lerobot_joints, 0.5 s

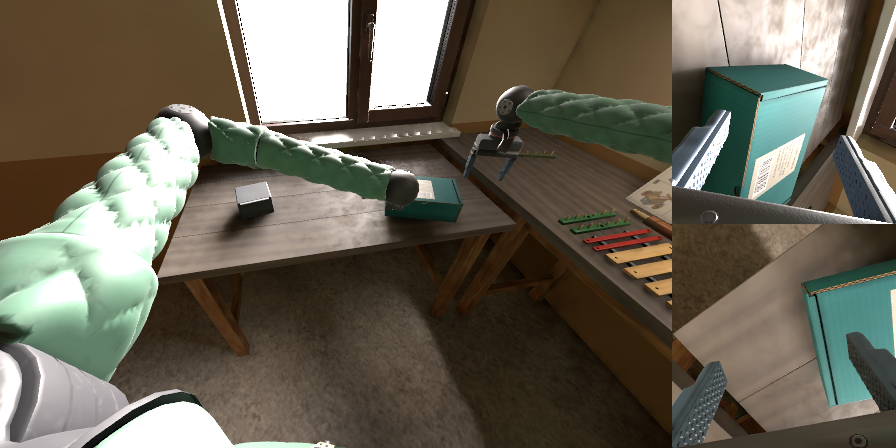R joints 98 36 -101 79 98 -84 35, 933 -220 188, 0 1 -100, -13 99 1, 91. L joints 91 32 -105 113 29 -81 11, 835 44 142, 81 10 -58, 58 8 81, 79. Torso joints 591. Base. Head 17 42. Camera 145 23 606, 70 22 -68, 29 -96 0
{"right_j1.pos": 98.1, "right_j2.pos": 35.6, "right_j3.pos": -101.4, "right_j4.pos": 78.8, "right_j5.pos": 97.7, "right_j6.pos": -84.2, "right_j7.pos": 35.0, "right_grip.pos": 83, "left_j1.pos": 91.1, "left_j2.pos": 31.9, "left_j3.pos": -104.8, "left_j4.pos": 113.1, "left_j5.pos": 29.2, "left_j6.pos": -81.4, "left_j7.pos": 10.8, "left_grip.pos": 72, "t1.pos": 590.8, "forward.pos": 0.0, "left.pos": 0.0, "turn_left.pos": 0.0, "pan.pos": 17.0, "tilt.pos": 41.9}

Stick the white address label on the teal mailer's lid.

{"right_j1.pos": 98.8, "right_j2.pos": 39.0, "right_j3.pos": -101.2, "right_j4.pos": 77.8, "right_j5.pos": 97.9, "right_j6.pos": -85.5, "right_j7.pos": 30.7, "right_grip.pos": 91, "left_j1.pos": 95.4, "left_j2.pos": 40.9, "left_j3.pos": -100.9, "left_j4.pos": 114.4, "left_j5.pos": 48.6, "left_j6.pos": -77.1, "left_j7.pos": -1.5, "left_grip.pos": 94, "t1.pos": 590.1, "forward.pos": 0.0, "left.pos": 0.0, "turn_left.pos": 0.0, "pan.pos": 16.9, "tilt.pos": 42.0}
